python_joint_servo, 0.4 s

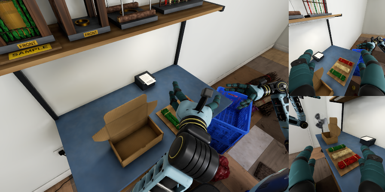R joints 4 29 24 111 -73 88 -146, 447 -242 203, 33 93 -17, 94 -33 2, 112, tips 19 -66 131, 19 66 131, -19 66 131, -19 -66 131. L joints 45 44 7 141 -99 84 -76, 406 140 425, 69 -68 -26, -72 -69 -11, 112, tips 19 66 131, 19 -66 131, -19 -66 131, -19 66 131. Torso joints 655. Base. Camera 211 408 743, 61 -30 -74, -44 -90 0
right.servo_j([0.078, 0.507, 0.414, 1.943, -1.282, 1.542, -2.543])
right.gripper.move(0.112)
right.move_thumb(0.019, -0.066, 0.131)
right.move_index(0.019, 0.066, 0.131)
right.move_middle(-0.019, 0.066, 0.131)
right.move_ring(-0.019, -0.066, 0.131)
left.servo_j([0.792, 0.763, 0.124, 2.467, -1.726, 1.466, -1.328])
left.gripper.move(0.112)
left.move_thumb(0.019, 0.066, 0.131)
left.move_index(0.019, -0.066, 0.131)
left.move_middle(-0.019, -0.066, 0.131)
left.move_ring(-0.019, 0.066, 0.131)
torso.move(0.655)
base.move(0.000, 0.000, 0.000)

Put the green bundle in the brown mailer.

right.servo_j([0.077, 0.506, 0.413, 1.950, -1.284, 1.540, -2.539])
left.servo_j([0.785, 0.762, 0.136, 2.468, -1.720, 1.467, -1.332])
base.move(-0.007, 0.075, 0.048)
